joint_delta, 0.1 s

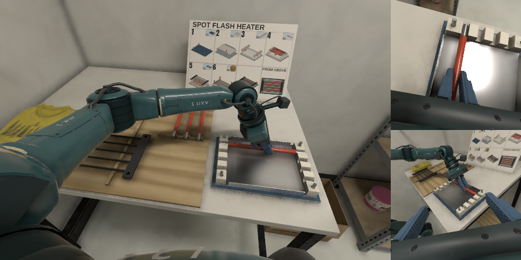R joints 17 33 17 109 -78 93 -47, 436 -244 196, 29 91 -31, 95 -30 0, 110. L joints 71 24 -80 79 -95 59 -23, 551 2 32, 15 -50 -85, -96 -28 0, 13. Torso joints 337. Base. Camera 104 36 470, 66 31 -68, 43 -90 0

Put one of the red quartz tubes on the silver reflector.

L495498498496498496497496
